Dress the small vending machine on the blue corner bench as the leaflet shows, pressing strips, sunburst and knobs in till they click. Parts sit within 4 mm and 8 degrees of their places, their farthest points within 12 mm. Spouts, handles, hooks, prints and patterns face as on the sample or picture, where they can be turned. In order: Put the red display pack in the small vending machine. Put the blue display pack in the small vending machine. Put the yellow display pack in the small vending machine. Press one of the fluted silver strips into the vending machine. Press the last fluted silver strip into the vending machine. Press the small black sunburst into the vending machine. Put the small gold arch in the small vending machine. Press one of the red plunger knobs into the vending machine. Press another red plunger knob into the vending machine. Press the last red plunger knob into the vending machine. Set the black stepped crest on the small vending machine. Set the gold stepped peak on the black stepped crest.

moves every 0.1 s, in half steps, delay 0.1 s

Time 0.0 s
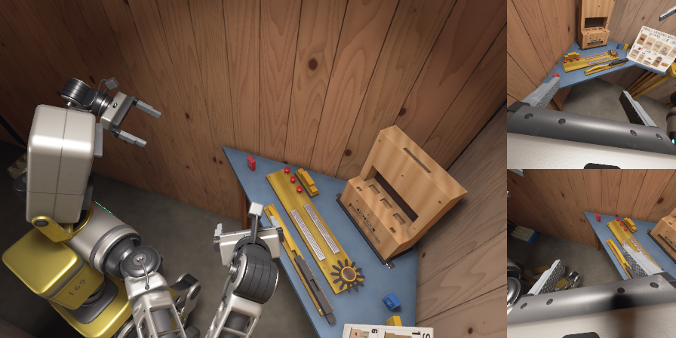C552 R491648328491565576599497515110e463663246 L420650407583554488483504401110e338674446

hold
R500496500 L500496500
R500486500e500486500 L500486500e500486500
R500472500e499472498 L500472500e500472500
R500460500e499458498 L500460500e500460500
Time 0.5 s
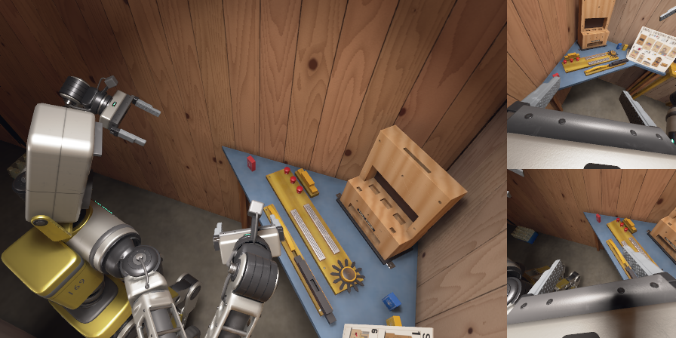C552 R491646328491565576599497515110e464662246 L420648407583554488483504401110e338673446

R500450500e501452502 L500450500e500452500
R500448500e505454503 L500448500e503450500
R500450500e505456503 L500450500e503452500
R500454500e500456500 L500454500e500454500
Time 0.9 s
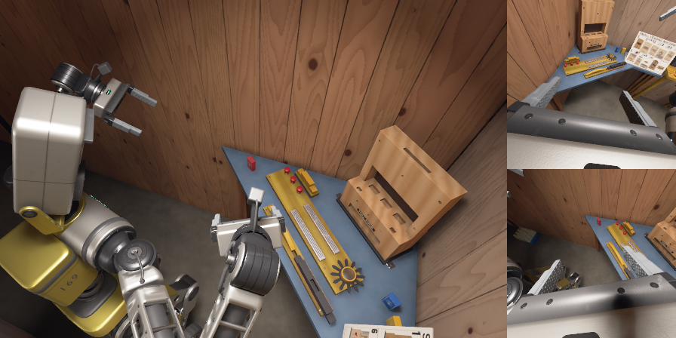C552 R491634327491565576599497515110e464650247 L420636407583554488483504401110e339660446

R500458500e499456498 L500458500e500458500
R500456500e500456500 L500456500e500456500
R500456500e500456500 L500456500e500456500
R500458500e500456500 L500456500e500456500
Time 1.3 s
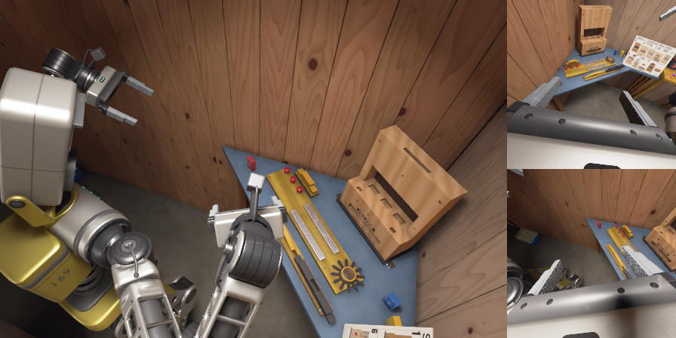C552 R491626327491565576599497515110e464643247 L420628407583554488483504401110e339653446

R500456500e500456500 L500456500e500456500
R500456500e499456498 L500458500e498456501
R500458500e497456500 L500460500e497458503
R500466500e496462498 L500466500e497466500
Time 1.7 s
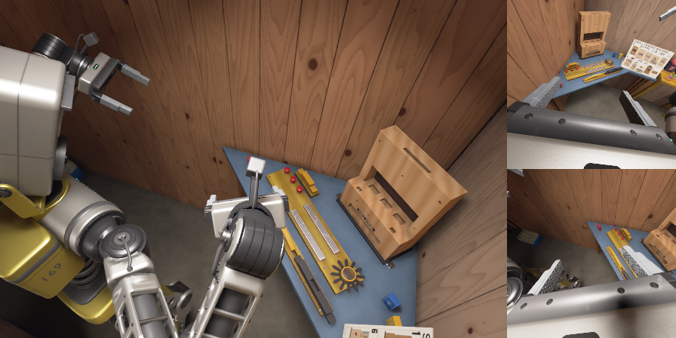C552 R491615327491565576599497515110e464631247 L420618407583554488483504401110e338642446

R500478500e495472497 L500476500e497474503
Re497486497
R500498500
hold
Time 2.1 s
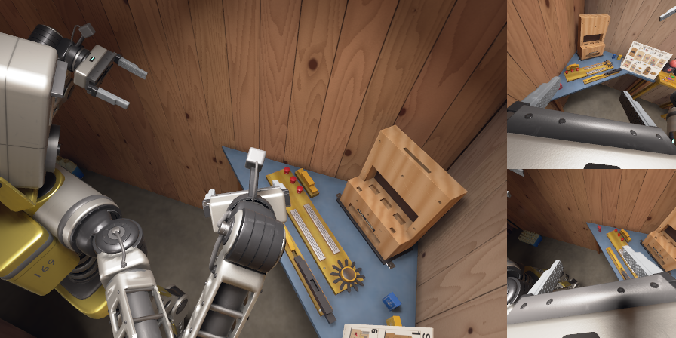C552 R491612327491565576599497515110e463628246 L420615407583554488483504401110e338638446

hold
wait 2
L500500497500502500500
L502504493499508498500
L504510486497514497500e493514501
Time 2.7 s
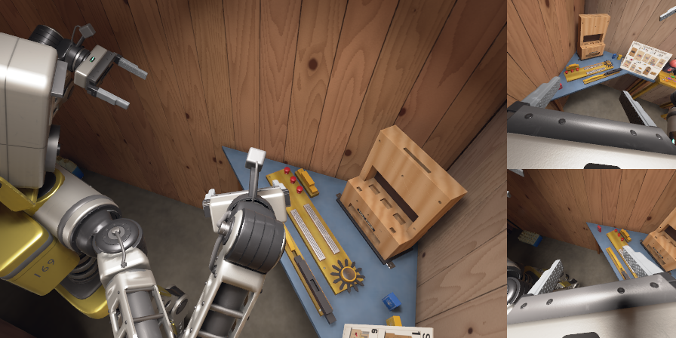C552 R491612327491565576599497515110e463628246 L420615407583554487482504402110e338639446

L505514478498520494500e492518499
L504516471496526493500e487524500
L505518465493532488500e483534498
L505518462490534485500e477536498
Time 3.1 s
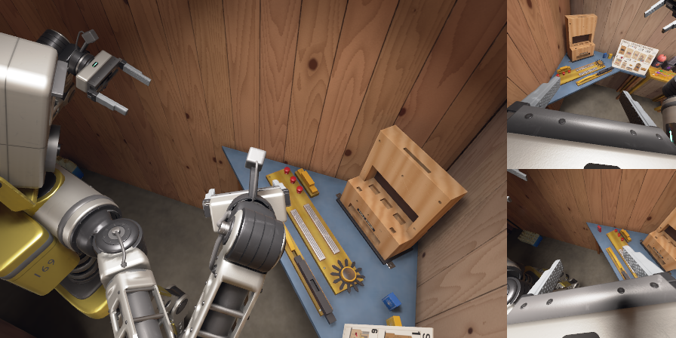C552 R491612327491565576599497515110e464628246 L421618402582550472467502406110e335644446

L504514458486536480500e476540496
L501510460483534473500e472542492
L499504464479530468500e468546490
L500496474475524464500e464548488
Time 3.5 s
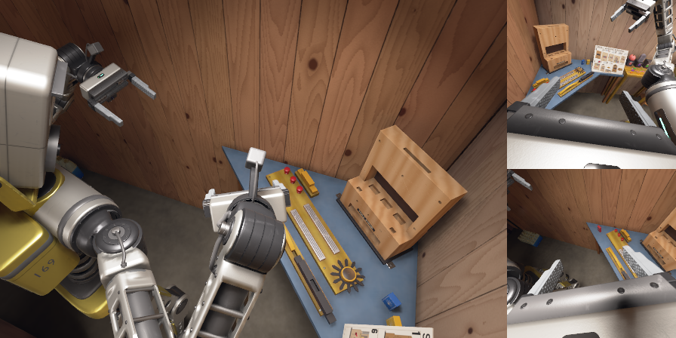C552 R491612327491565576599497515110e463628246 L422621394579535450447500416110e331651445

L501490486470516460500e462550485
L504486505466506458500e456550482
L506490526464492460500e455548477
L510498549464478462500e454546473
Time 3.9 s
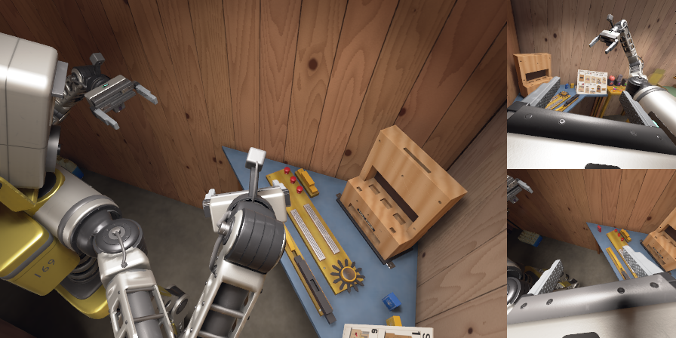C552 R491612327491565576599497515110e463628246 L422619391577500437437500423110e323661442

L515512568463466468500e450542471
L517532587467454478500e449536470
L516558601471444490500e450530468
L511584608474438503500e450526468
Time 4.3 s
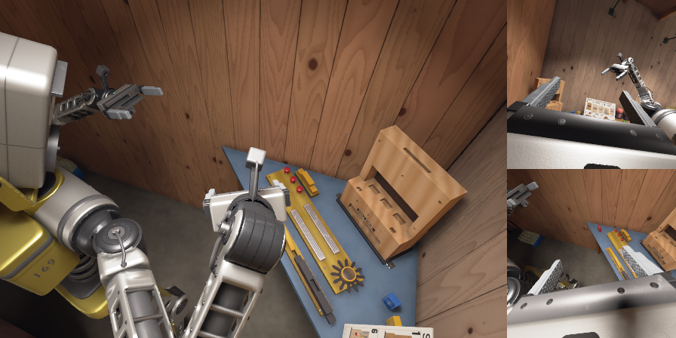C552 R491612328491565576599497515110e463628246 L425622405586468460455491411110e313670436

L503612607478436518500e452520467
L491634599483438530500e452516467
L479652588488442541500e456510469
L466664569491448552500e460504473
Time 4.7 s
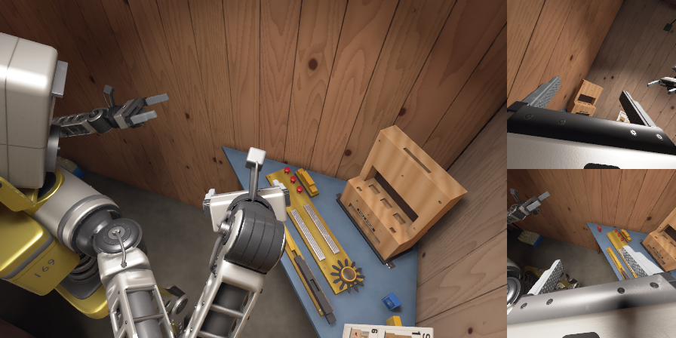C552 R491612327491565576599497515110e463628246 L425644427597475507501474404110e302675429

L453668550493456558500e464500475
L440662531494466559500e464500475
L433650514494474559500e468498477
L430636501494482559500e475496482
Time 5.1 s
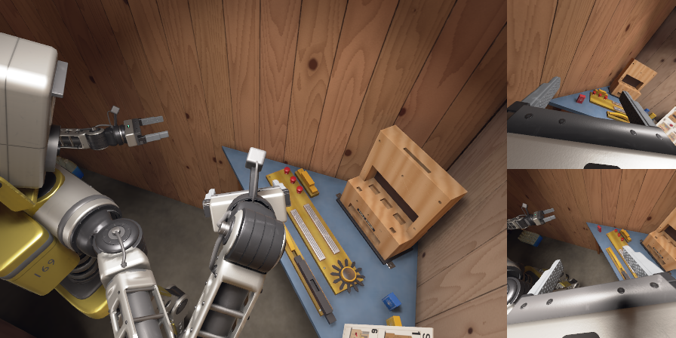C552 R491612327491565576599497515110e463628246 L416679438591514539541477412110e294675423

L434616492495488554500e480496485
L439594489496492545500e481496487
L447572487497496537500e487496490
L460552486496498527500e489496493
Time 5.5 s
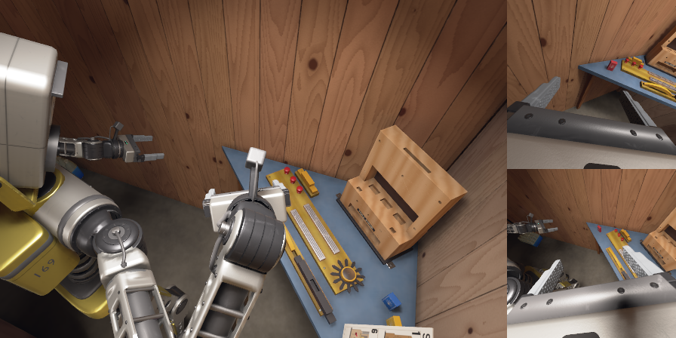C552 R491612328491565576599497515110e463628246 L402704437574548547556494417110e289675419

L475532492498500517500e495498497
L489512496
L497502500498500501500
L500500500
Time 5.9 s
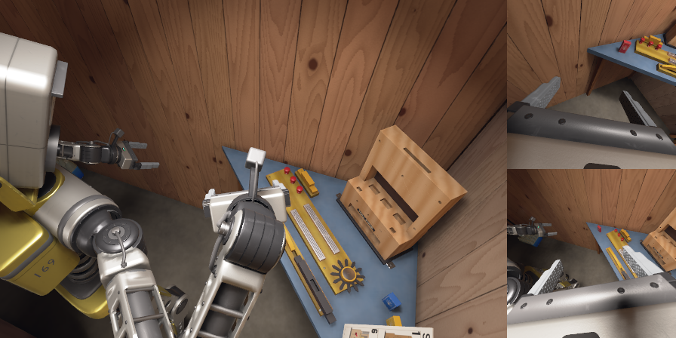C552 R491612327491565576599497515110e463628246 L396712435567558546557500418110e287674418

hold
hold
R500500503
R500500510502498499500
R501502523504494499500e507496505
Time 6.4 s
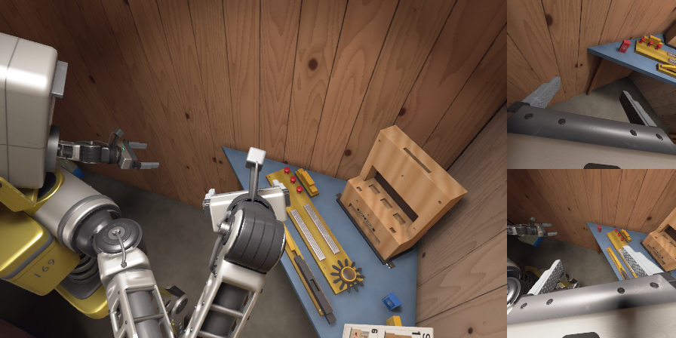C552 R491612328491565576599497515110e464628246 L395712435567559546557500418110e287674418

R501504538507490499500e512494508
R501504554512486498500e519492513
R499506568516482497500e524494516
R497510578519482498500e528494521
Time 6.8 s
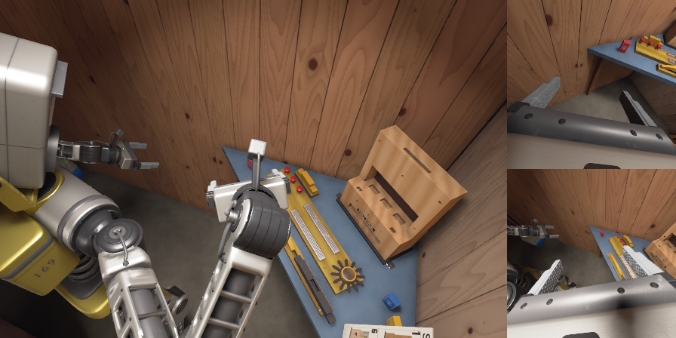C552 R491613335486561578598495521110e466627248 L396712435567559546557500418110e287674418

R495512588521482501500e533498524
R491514596525480502500e539504528
R488520601528482503500e540504532
R486526605529484504500e541504536
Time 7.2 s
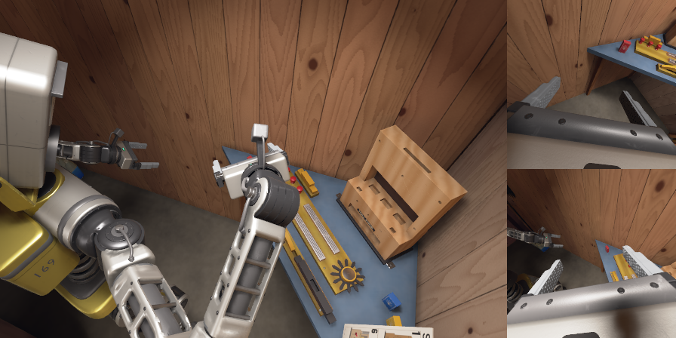C552 R490615353475549584594490534110e474626254 L396712435567559546557500418110e287674418

R484530606532488507500e542512538
R485534604532494510500e542518541
R485542601530500511500e540522542
R487552597529506513500e539528543
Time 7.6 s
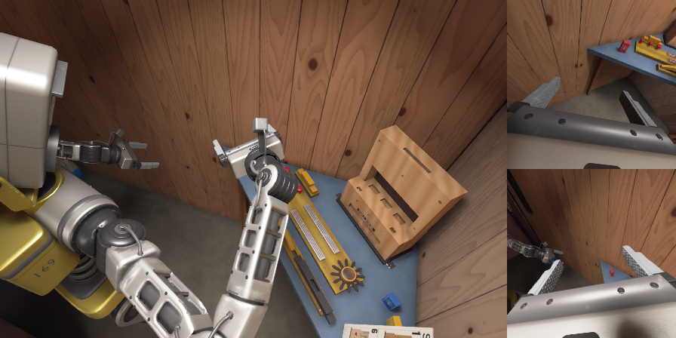C552 R486622376465528589591487540110e483629262 L396712435567559546557500418110e287674418

R489562590524512514500e536536543
R489574581520518515500
R491584570513524515500
R492596559506528516500
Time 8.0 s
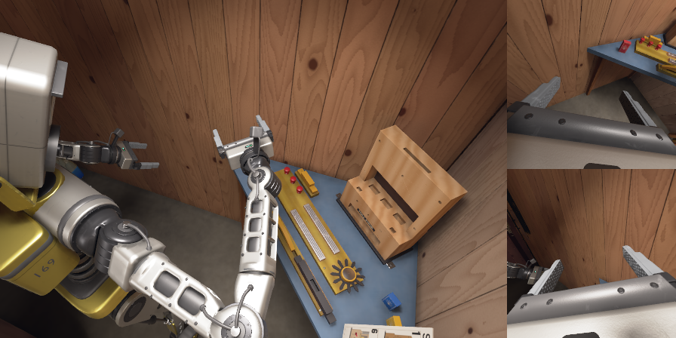C552 R484634395470508595595490531110e490636271 L396712435567559546557500418110e287674418

R490606547499530514500
R487618534490530510500
R485622520484530508500e505562527
R479624507478528508500
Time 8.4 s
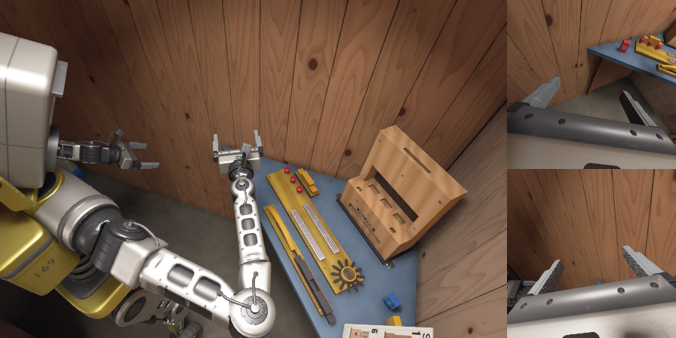C552 R481657406490506599599500510110e494647279 L396712435567559546557500418110e287674418

R472626495472526507500
R466620484470522504500e493552516
R463612474467518504500e487554513
R460604468466514502500e486550509
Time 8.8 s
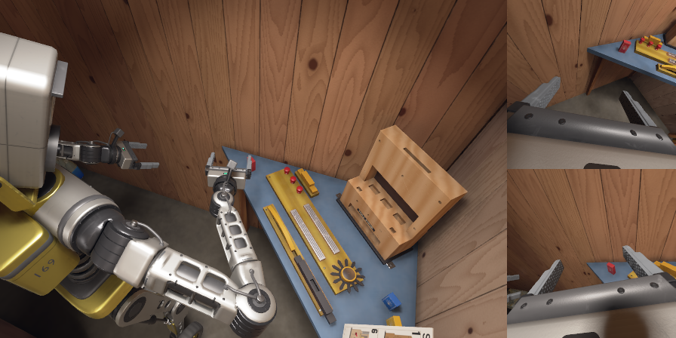C552 R474686404509527596599505489110e493663284 L396712435567559546557500418110e287674418

R458592465467510501500e486542509
R459578464470508501500e485536507
R463566465473504502500e485532504
R467552470477502501500
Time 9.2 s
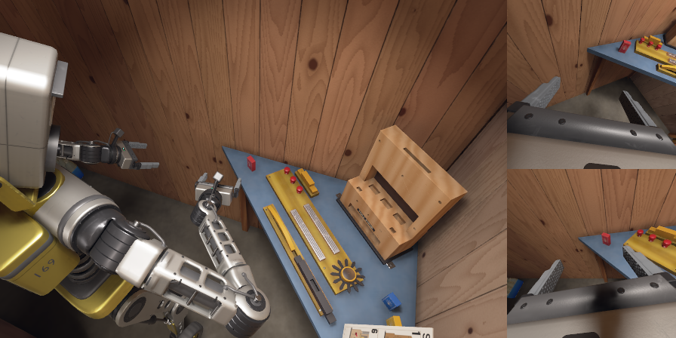C552 R467702398515546587598502482110e490669285 L396712435567559546557500418110e287674418

R474538475482502500500
R482526481487500500500
R492514491493500501500
R497506497
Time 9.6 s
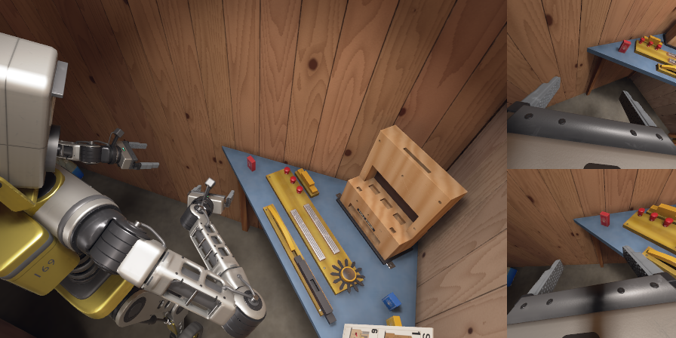C552 R461711392516558580598500480110e489673286 L396712435567559546557500418110e287674418

hold
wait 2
B500500498
B501500491
B501500482
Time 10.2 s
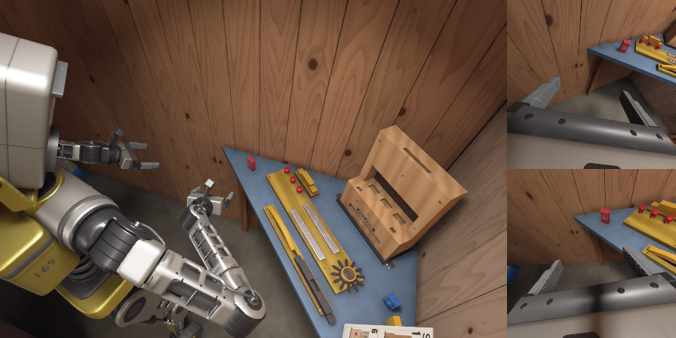C552 R461712392516559579598500480110e488673286 L396712435567559546557500418110e288674418

B502500473
L502500499 B502500464
B503500455
R502500499 B504500448
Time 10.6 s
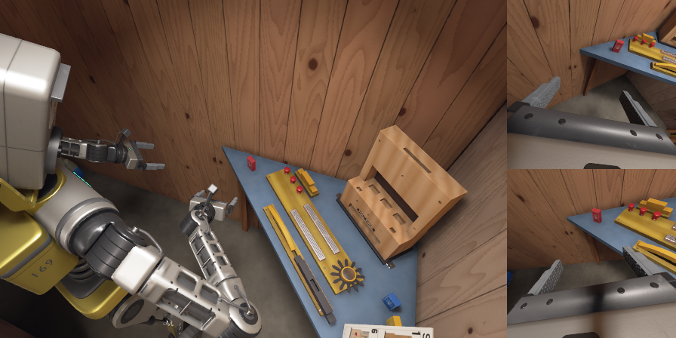C552 R466712386522559578596500473110e485673278 L404712433570559541550500414110e295674425

B504500441
L503500500 B504500435
R499500498 B505499429
B505499425
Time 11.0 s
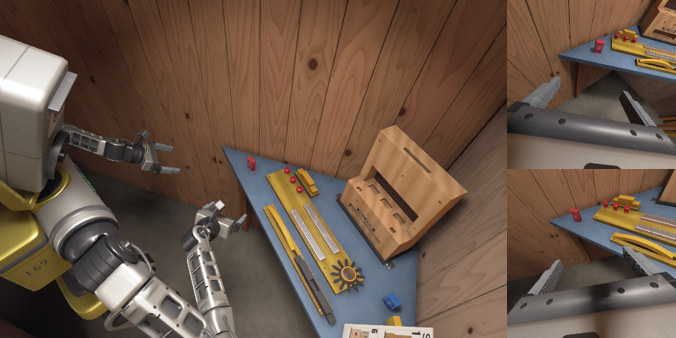C552 R475712371535559573590500457110e476673261 L422712428576559528535500406110e313674438

L500500500 B506500421
B506500418
B506500417
R502500499 B505499416
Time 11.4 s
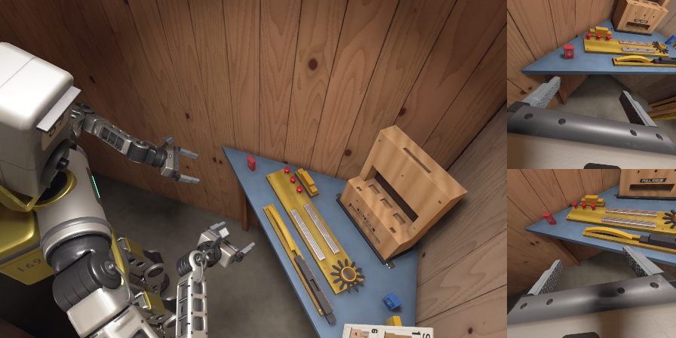C552 R483712348551559563578500437110e459673241 L445712416580559510512500401110e341674451

B505499416
B506499418
B506500421
B505500424
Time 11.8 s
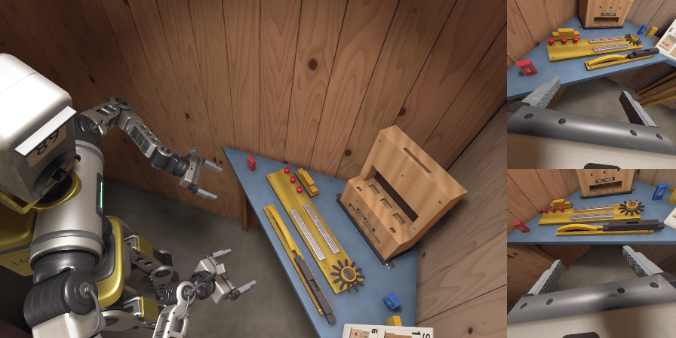C552 R485712322565559549560500420110e436673225 L465712397580559490488500401110e374674457

B504500428
B504500433
B504500439
R501500502 B504500446
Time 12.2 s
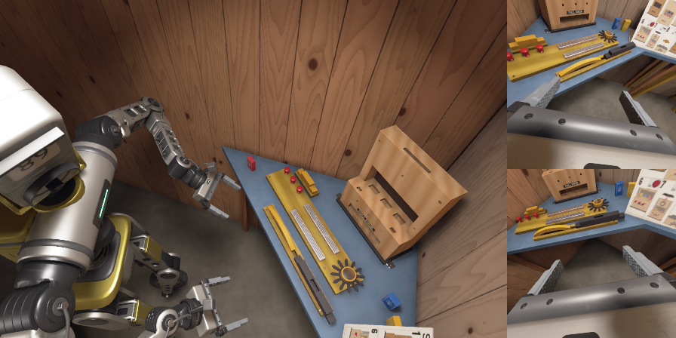C552 R482712300574559534542500409110e413673216 L479712378576559473467500406110e402674456

B504500454
B503500462
R500500503 L500500503 B502499471
B501499480
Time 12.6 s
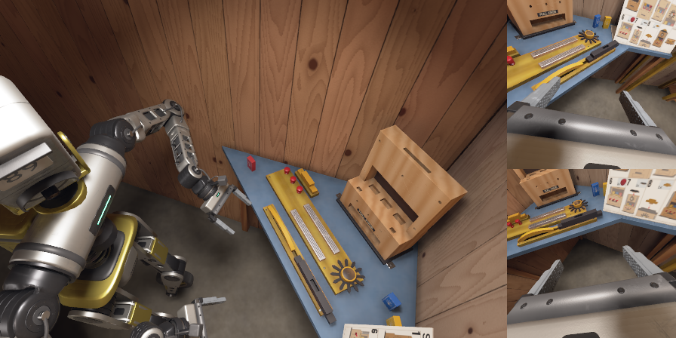C552 R477712285578559522527500404110e395673212 L486712363571559462453500412110e423674451

B501500489
R501500502
hold
hold
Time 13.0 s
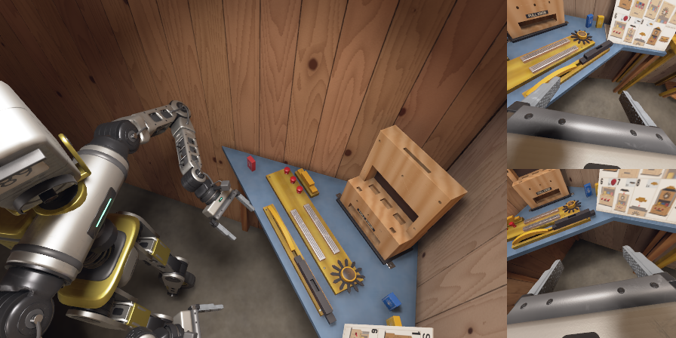C552 R476712283578559520525500403110e393674212 L487712360570559459450500413110e425674450

hold
B502500500
B511500500
B524500500
